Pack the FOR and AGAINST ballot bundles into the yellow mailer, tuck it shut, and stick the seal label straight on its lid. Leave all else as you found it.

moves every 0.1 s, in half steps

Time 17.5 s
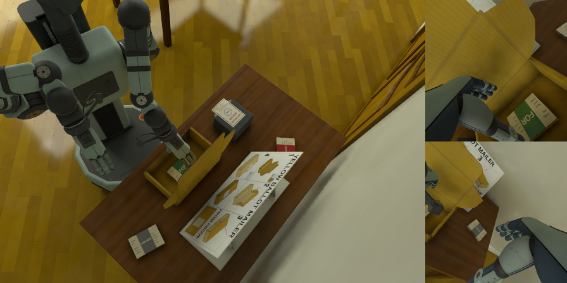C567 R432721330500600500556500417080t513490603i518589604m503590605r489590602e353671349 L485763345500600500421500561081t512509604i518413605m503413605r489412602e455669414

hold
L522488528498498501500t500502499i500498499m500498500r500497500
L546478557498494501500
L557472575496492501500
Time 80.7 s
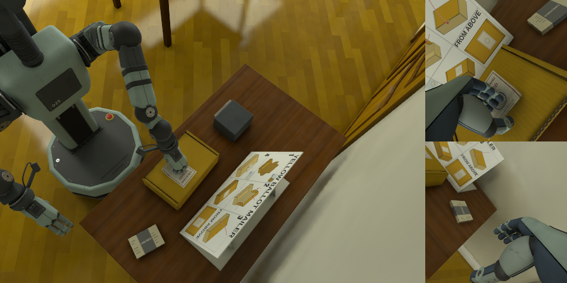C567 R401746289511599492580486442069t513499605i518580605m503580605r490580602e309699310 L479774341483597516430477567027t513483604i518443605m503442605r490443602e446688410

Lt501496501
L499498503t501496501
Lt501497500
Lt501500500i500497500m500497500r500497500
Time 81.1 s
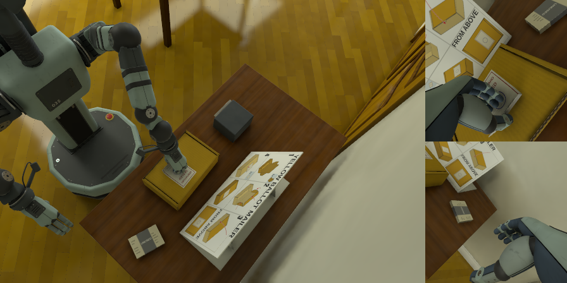C567 R401746289511599492580486442069t513499605i518580605m503580605r490580602e309699310 L479774341483597517430476567023t513479605i518443605m503443605r490443602e446688410

L499502503t501505500i500494500m500494500r500494500
L499504503t501510500i500491500m500491500r500491500
L498502505t501515499i500489500m500489500r500490500
Lt501517499i500483500m500489501r500489500
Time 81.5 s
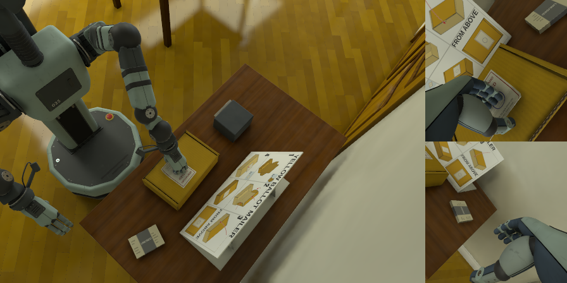C567 R401746289511599492580486442069t513499605i518580605m503580605r490580602e309699310 L479774341483597517430476567034t513485605i517440605m503437605r489436603e446688410

L498502505t500519498i500479499m500485500r500488500
L498502507t499509500i500479499m500485500
L498504507t499501500i500482498m500486499
L498506505500500500500i500486498m500490500
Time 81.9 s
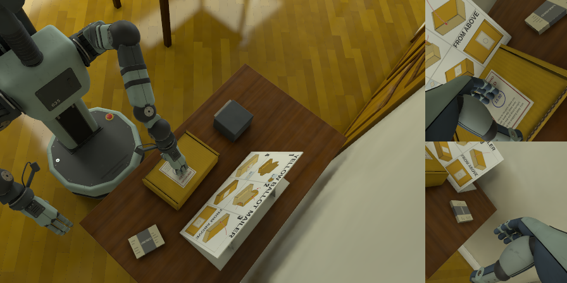C567 R401746289511599492580486442069t513499605i518580605m503580605r490580602e309699310 L478773342484597516430477568067t513503604i517423605m503423605r489424603e445687411

L498506505
L498506505i501492499
L498506505i501497500m500496501
L497504508i501503501m500497501
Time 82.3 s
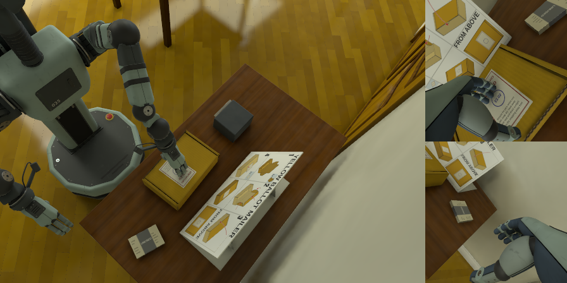C567 R401746289511599492580486442069t513499605i518580605m503580605r490580602e309699310 L478773342484598515430478568071t513499604i518412604m503419604r489423603e445686411

Li501506501m500498501
L498504507500500500500i500508501m500499501
L501504504i500507501m500501501
L506504500m500502501
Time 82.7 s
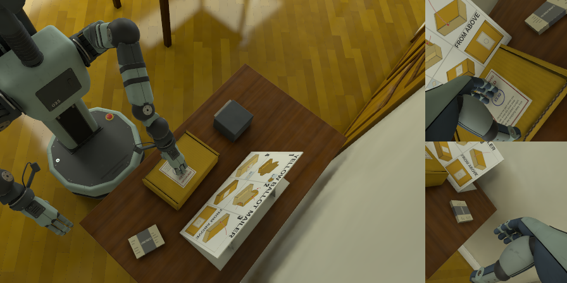C567 R401746289511599492580486442069t513499605i518580605m503580605r490580602e309699310 L478773342485598515430479568067t513499604i518420605m504419605r489423603e445686412

L515504494
L522504489m499501500
L525504486i500501500
L527504485
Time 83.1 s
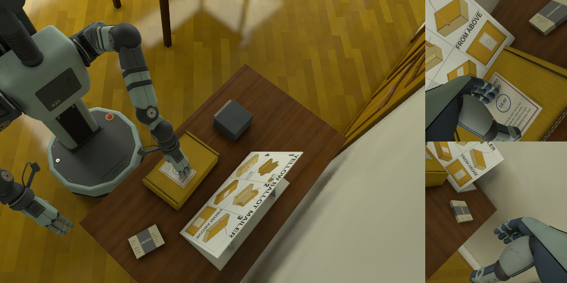C567 R401746289511599492580486442069t513499605i518580605m503580605r490580602e309699310 L482773340485598515430479568063t513499604i518423605m503424605r489423603e446689409

L523506487495500493500
L518508491489500487500
L508512499483500483500i499498500m500496501
L501514504479500480500
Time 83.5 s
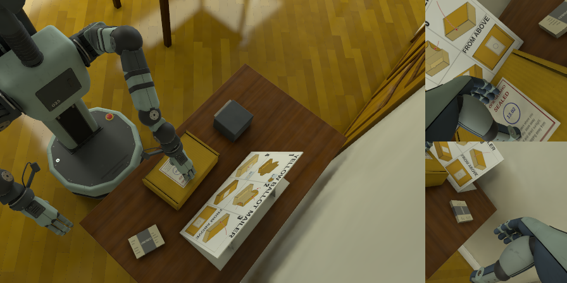C567 R401746289511599492580486442069t513499605i518580605m503580605r490580602e309699310 L486774337493600507428490569062t513499604i518424605m503425605r489423603e447689409

L498510505485500482500
L498508505489500489500
L499506503494500496500m500496500
Li501500500m500496500
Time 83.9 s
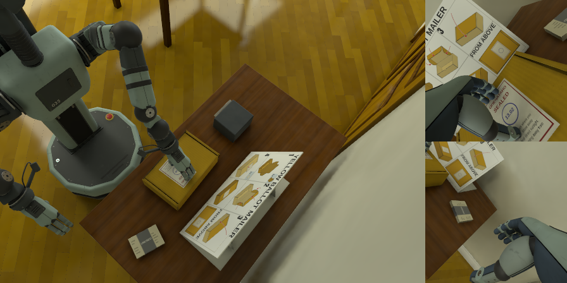C567 R401746289511599492580486442069t513499605i518580605m503580605r490580602e309699310 L486775337503600498428504569064t513499604i517422605m503423606r489423603e447688411

L501504502500500500500
Lm500497500
Lt500499501
L500504504t500501501i500498500m500498500r500498500
L498504505t500505501i500495500m500494500r500494500
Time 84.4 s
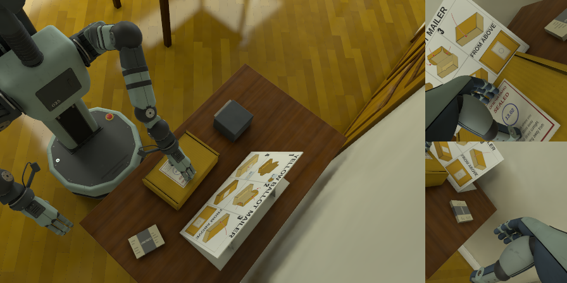C567 R401746289511599492580486442069t513499605i518580605m503580605r490580602e309699310 L486775337503600498428504569066t513500604i518422605m503420606r489423603e447688411

Lt500509499i500492500m500493500r500491500
L495504508t500514497i500490499m500492500r500490500
L495504508t500513496
L494502507m500495499r500496499
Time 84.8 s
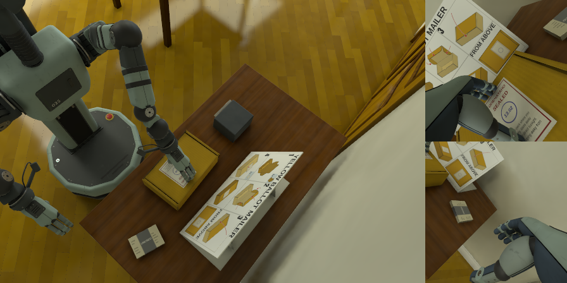C567 R401746289511599492580486442069t513499605i518580605m503580605r490580602e309699310 L485776337503600498428504569081t513509604i518412605m503412606r489413603e446687411

L496502506t500501500
L496502506t500497501
L495500508
L495500508
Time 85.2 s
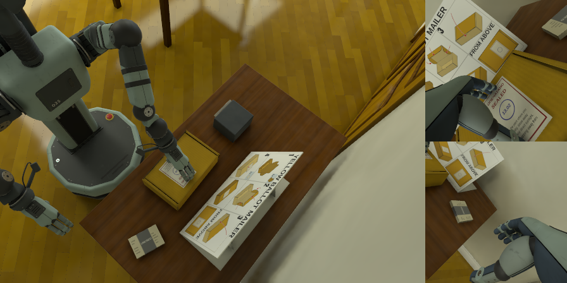C567 R401746289511599492580486442069t513499605i518580605m503580605r490580602e309699310 L484776338503600498428504569081t513512603i518412605m503408604r489410602e446687412

L496496506m501501501
L498474505
L498448507m500502501
L502436521
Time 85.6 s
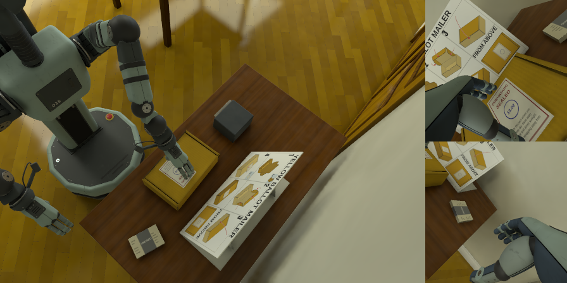C567 R401746289511599492580486442069t513499605i518580605m503580605r490580602e309699310 L484772339503600498428504569081t513511603i518412605m504409605r489410602e444684414

L505436541499502498500
L512448568497502497500
L515462589497502497500
L516468597497502497500
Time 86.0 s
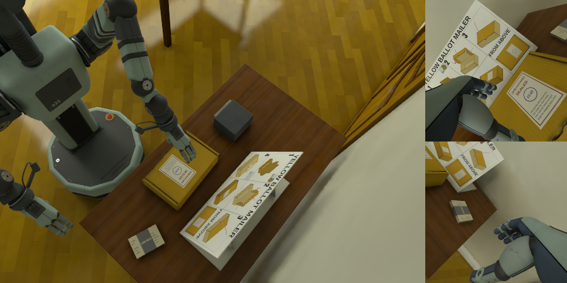C567 R401746289511599492580486442069t513499605i518580605m503580605r490580602e309699310 L486759353505600496429506570081t513511603i518412605m503410606r489410602e443676429

L516468597497502497500
L516468597497502497500
L517470594497502497500
L515474582497502497500
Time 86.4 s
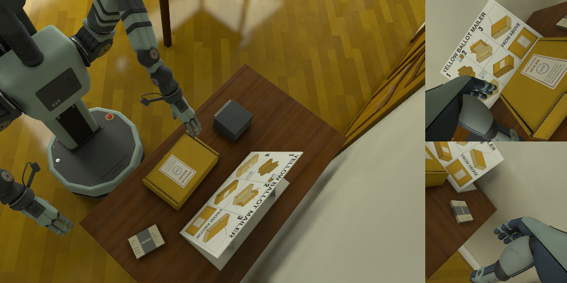C567 R401746289511599492580486442069t513499605i518580605m503580605r490580602e309699310 L490752374508599493430511571081t513511603i518412605m503410606r489410602e442672451

L510478571e516522590
L510480565499502498500e554564612
L513478566497502497500e572596618
L513480566e558600595
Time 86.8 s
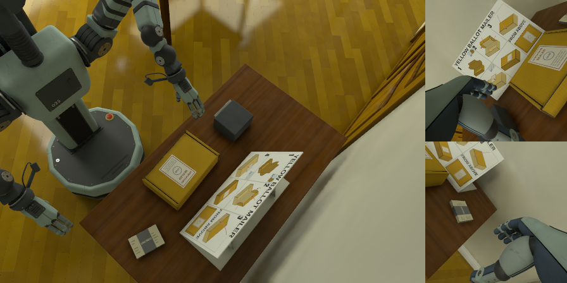C567 R401746289511599492580486442069t513499605i518580605m503580605r490580602e309699310 L492747388509599490432514572081t513511603i518412605m503410606r489410602e450685476

L506486543e530560550
L499494515
L497498499
hold
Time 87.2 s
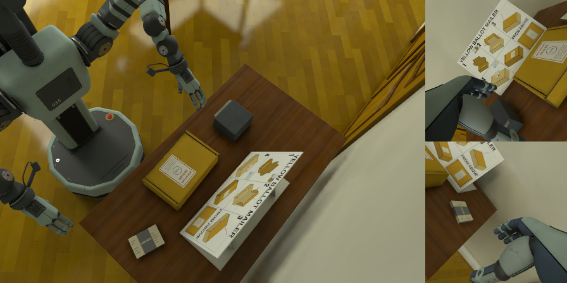C567 R401746289511599492580486442069t513499605i518580605m503580605r490580602e309699310 L493746393510599490432514572081t513511603i518412605m503410606r489410602e454693482

hold
hold
hold
hold
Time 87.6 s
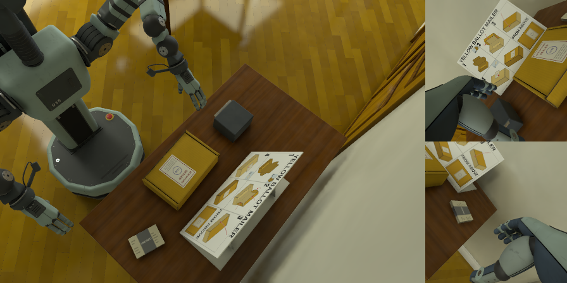C567 R401746289511599492580486442069t513499605i518580605m503580605r490580602e309699310 L493746393510599490432514572081t513511603i518412605m503410606r489410602e454693482

hold
hold
hold
hold
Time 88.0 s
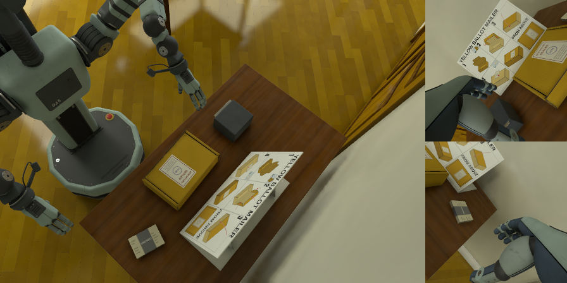C567 R401746289511599492580486442069t513499605i518580605m503580605r490580602e309699310 L493746393510599490432514572081t513511603i518412605m503410606r489410602e454693482

hold
hold
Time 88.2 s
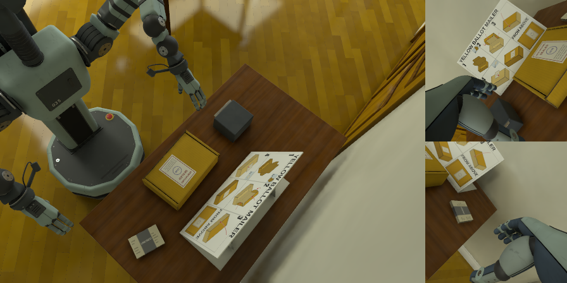C567 R401746289511599492580486442069t513499605i518580605m503580605r490580602e309699310 L493746393510599490432514572081t513511603i518412605m503410606r489410602e454693482

hold
hold
hold
hold
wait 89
done
